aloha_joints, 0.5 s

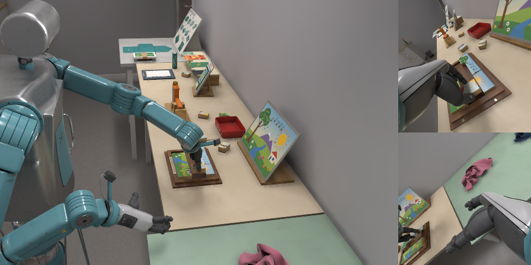R joints -21 25 28 142 55 -63 80, 386 -275 156, 44 82 -37, 71 -56 -41, 96, tips 15 -12 123, 21 106 124, 4 106 125. L joints 79 -12 -85 39 40 -104 144, 586 56 63, 20 0 -98, -1 -100 -1, 15, tips 15 -26 124, 16 -69 125, 7 -45 63. Torso joints 297. Base. Camera 319 -1123 842, 20 86 -47, 98 -21 3
[1.372, -0.210, -1.491, 0.685, 0.706, -1.822, 2.509, 0.16, 0.015, -0.026, 0.124, 0.016, -0.069, 0.125, 0.007, -0.045, 0.063, -0.372, 0.428, 0.486, 2.475, 0.963, -1.097, 1.390, 1.00, 0.015, -0.012, 0.123, 0.021, 0.106, 0.124, 0.004, 0.106, 0.125, 0.297, 0.000, 0.000, 0.000]

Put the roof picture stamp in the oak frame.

[1.354, -0.225, -1.497, 0.647, 0.692, -1.791, 2.508, 0.00, 0.016, -0.041, 0.120, 0.017, -0.053, 0.121, 0.007, -0.044, 0.063, -0.372, 0.428, 0.486, 2.475, 0.963, -1.097, 1.390, 1.00, 0.015, -0.012, 0.123, 0.021, 0.106, 0.124, 0.004, 0.106, 0.125, 0.297, 0.000, 0.000, 0.000]
